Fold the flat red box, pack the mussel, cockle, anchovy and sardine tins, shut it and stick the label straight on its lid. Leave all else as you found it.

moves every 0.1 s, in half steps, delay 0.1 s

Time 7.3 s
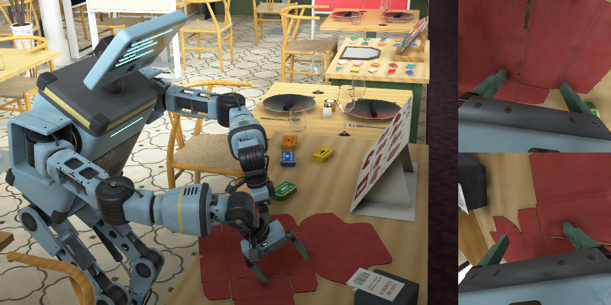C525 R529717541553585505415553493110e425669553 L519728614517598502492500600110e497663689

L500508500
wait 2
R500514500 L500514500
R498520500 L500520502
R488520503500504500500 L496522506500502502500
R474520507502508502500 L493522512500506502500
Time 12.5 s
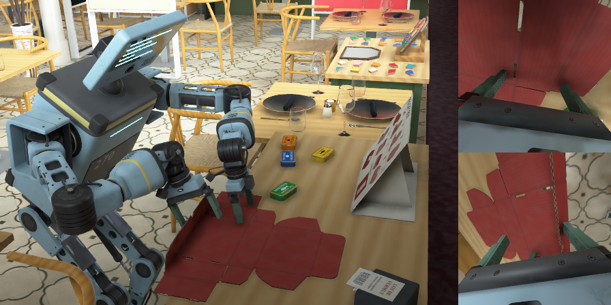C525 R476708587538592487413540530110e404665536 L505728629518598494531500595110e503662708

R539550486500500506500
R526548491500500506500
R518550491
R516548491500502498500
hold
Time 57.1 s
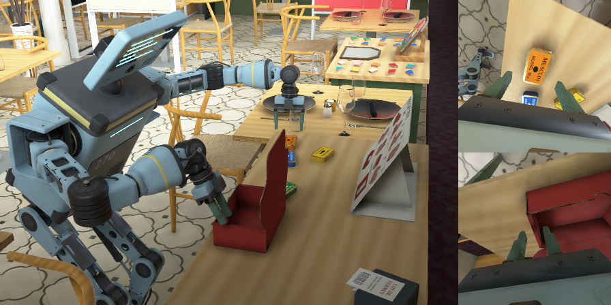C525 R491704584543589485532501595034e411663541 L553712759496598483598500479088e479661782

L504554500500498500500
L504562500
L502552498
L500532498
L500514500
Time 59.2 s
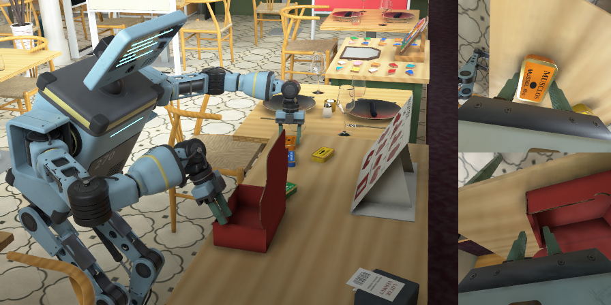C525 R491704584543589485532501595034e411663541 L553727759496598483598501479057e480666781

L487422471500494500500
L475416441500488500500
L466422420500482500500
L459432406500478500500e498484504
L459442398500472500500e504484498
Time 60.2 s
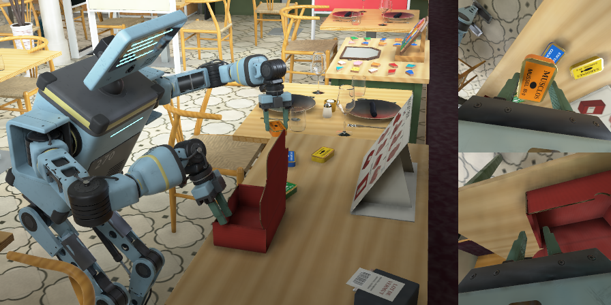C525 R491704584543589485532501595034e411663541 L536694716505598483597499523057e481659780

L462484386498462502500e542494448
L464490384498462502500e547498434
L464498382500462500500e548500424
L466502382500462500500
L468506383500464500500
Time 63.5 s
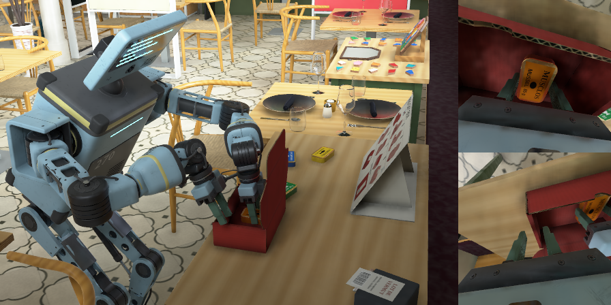C525 R491704584543589485532501595034e411663541 L514726619516599494531500595057e499673699

L500500500500500500515
hold
hold
hold
hold
L500480500
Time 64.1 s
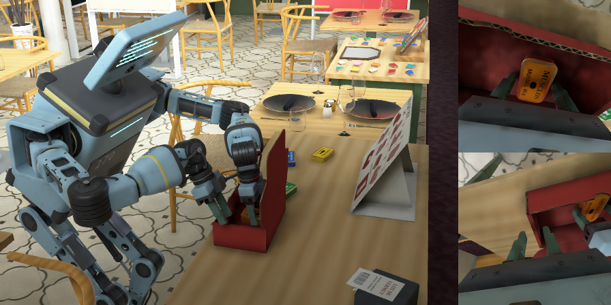C525 R491704584543589485532501595034e411663541 L514726619516599494531500595072e499673699

L500454500
L500418500
L500392502500502500516
L507390526500518500500e511444523
L517410555502536500500e517450557
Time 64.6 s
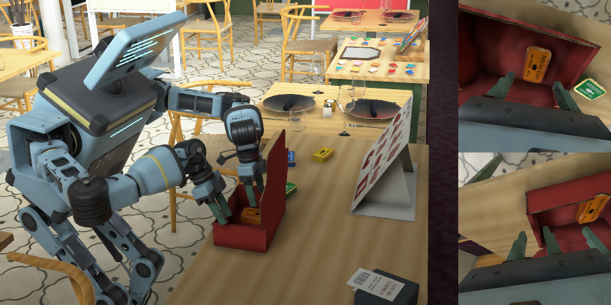C525 R491704584543589485532501595034e411663541 L514707619516598494534501594087e500665699

L528440585500550500500
L531472607500558500500
L532494617500554500500
L530506617502548502500
L532514617502544502500e488506617
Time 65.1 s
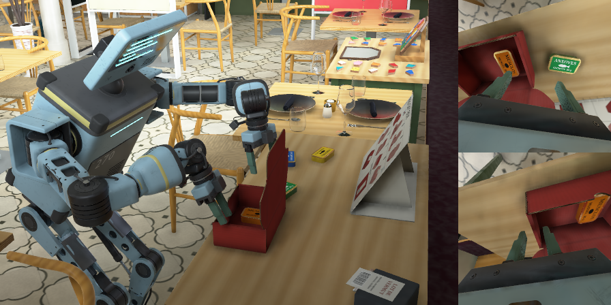C525 R491704584543589485532501595034e411663541 L522696646512598487573500568088e504660724

L532518617500542500500
L532520617500540500500
L534524616502538500500
L536526614502538500500
L538526614500538500500
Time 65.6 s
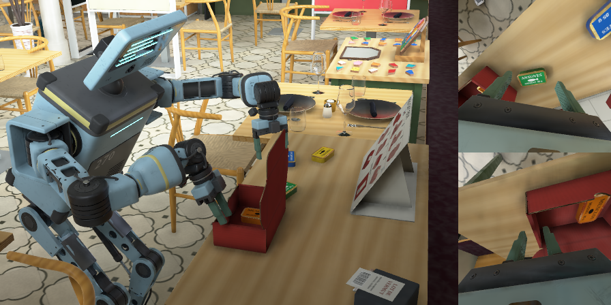C525 R491704584543589485532501595034e411663541 L531701678506598484594500535088e498662754

L540526614500536500500e461498570
L540528614502534500500e465496558
L544528612500534500500e470498546
L545528608500534500500
L538522590500528500500
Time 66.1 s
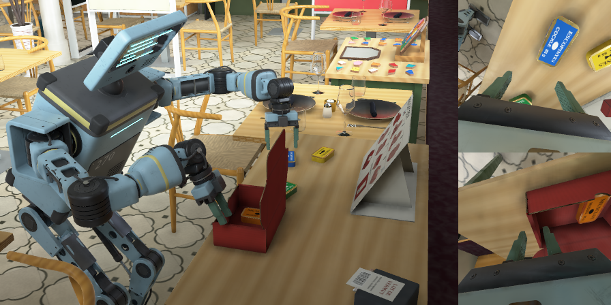C525 R491705584543589485532501595034e411663541 L542709710500598482600500502088e488663772

L529516567502520500500
L516510537502510500500
L505504512
hold
L500500500
L500502500
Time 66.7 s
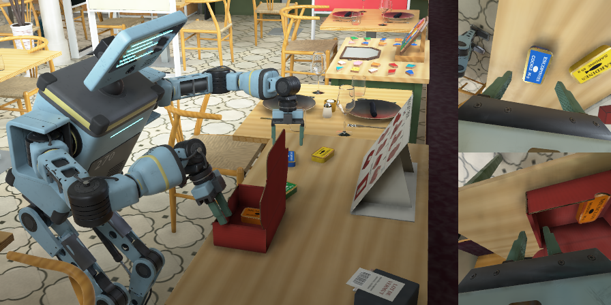C525 R491704584543589485532501595034e411663541 L548712722498598483600500490088e485664775

L502514500
L504530498500502500500
L504548498
L502562500
L500556500
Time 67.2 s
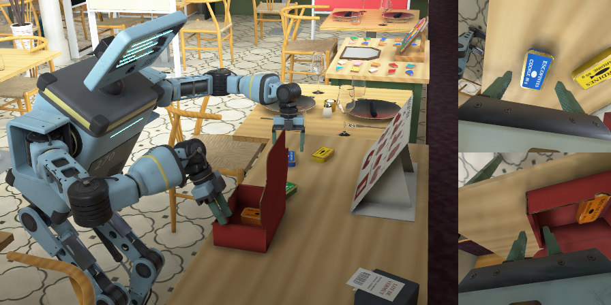C525 R491704584543589485532501595034e411663541 L548720722498598483599500489088e486665775

L500536500
L500516500
hold
L502500500
L500500500500500500463
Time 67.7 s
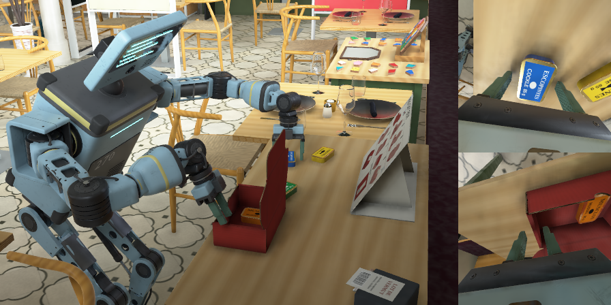C525 R491704584543589485532501595034e412663541 L548727722498598483599500489088e485668774

L500500500
hold
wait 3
L500500500500500500493
L500500500500500500504
hold
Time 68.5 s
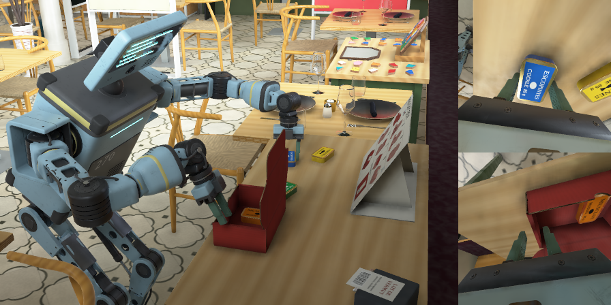C525 R491704584543589485532501595034e411663541 L548727722498598483599501489057e485668774

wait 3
L500474500
L498446496500498498500
L491422478500486498500e502472502
L482410461500474500500
L471412439500462502500
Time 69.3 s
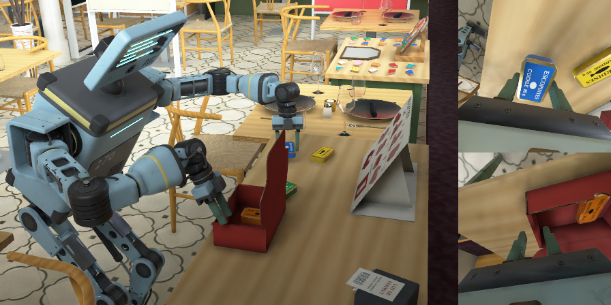C525 R491704584543589485532501595034e411663541 L547714719500598483600500497057e485665775

L464428422500454502500
L460442410500452500500
L457454406500454500500
L455464402500454500500e530488454
L455472398498456500500e533488444
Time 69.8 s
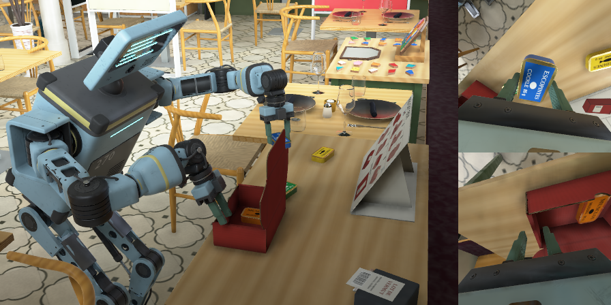C525 R491704584543589485532501595034e411663541 L536697696507599484592500538057e490661769

L457482394498458500500e537492430
L457490394500460502500e536496422
L459496394500462500500e534496414
L461502394500462500500e529498406
L465504392498464500500e525498399
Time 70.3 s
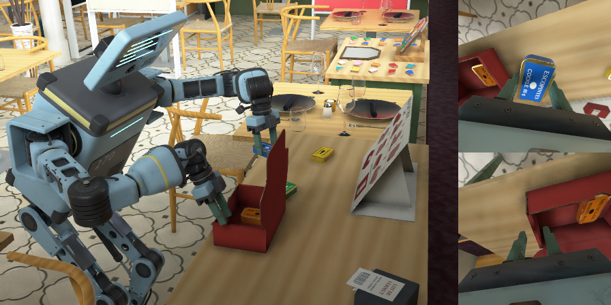C525 R491705584542589485532501595034e411663541 L524694667512599488571499570057e500659749

L467510391498464500500e517500399
L469516391500466500500e511502391
L471516391500468500500e503502390
L473522391498470500500e495508392
L477522395498474498500e487506395
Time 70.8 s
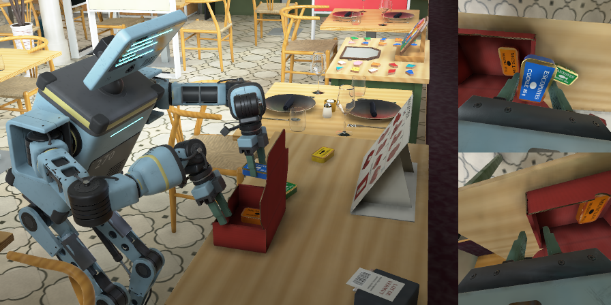C525 R491705584542589485532501595034e411663541 L516698637515599493545500589057e504659719

L482520415500480498500e484504413
L489514438500486500500e485502439
L496506468498492500500
hold
hold
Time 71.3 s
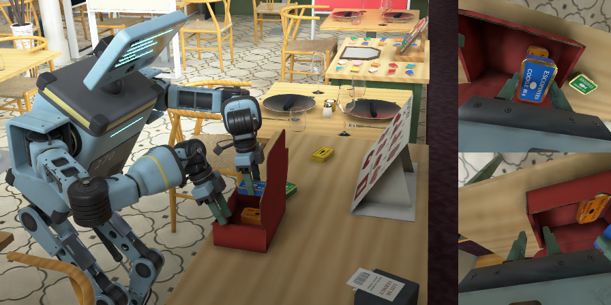C525 R491705584543589485532501595034e411663541 L512702619516598495532500595057e501660699

hold
L506522498
L512550493
L510572496
L504580500
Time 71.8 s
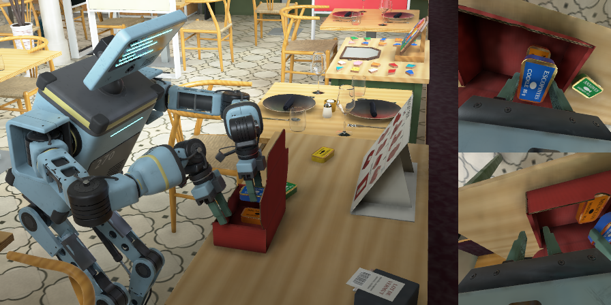C525 R491704584543589485532501595034e411663541 L514709619516599494532500595057e500663699

L500564502
L500538500e498516500
L500516500
hold
hold
